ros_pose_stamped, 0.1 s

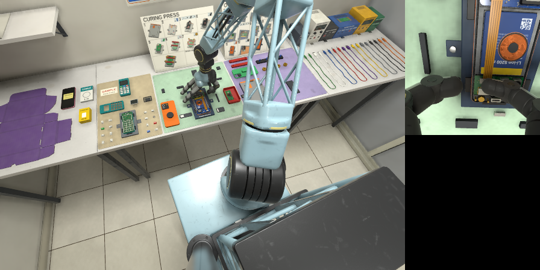R 622 -103 28, 0 1 -100, 13 99 1, 24, tips 0 -25 158, 30 124 157, 0 22 161, -30 124 157. Base. Camera -2 178 832, 42 -18 -89, -39 -92 0
pose: {position: {x: 0.6225, y: -0.1033, z: 0.0280}, orientation: {x: -0.064, y: -0.998, z: -0.004, w: 0.002}}
gripper: {position: 0.0238}
thumb: {thumb_x: 0.0000, thumb_y: -0.0251, thumb_z: 0.1579}
index: {index_x: 0.0303, index_y: 0.1244, index_z: 0.1569}
middle: {middle_x: 0.0000, middle_y: 0.0220, middle_z: 0.1614}
ring: {ring_x: -0.0303, ring_y: 0.1245, ring_z: 0.1570}
base: {forward: 0.0000, left: 0.0000, turn_left: 0.000}

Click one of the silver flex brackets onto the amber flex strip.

pose: {position: {x: 0.6378, y: -0.0952, z: 0.0348}, orientation: {x: -0.064, y: -0.998, z: 0.000, w: 0.003}}
gripper: {position: 0.0293}
thumb: {thumb_x: 0.0000, thumb_y: -0.0246, thumb_z: 0.1579}
index: {index_x: 0.0303, index_y: 0.1241, index_z: 0.1571}
middle: {middle_x: 0.0000, middle_y: 0.0276, middle_z: 0.1659}
ring: {ring_x: -0.0303, ring_y: 0.1250, ring_z: 0.1569}
base: {forward: -0.0001, left: 0.0000, turn_left: 0.000}
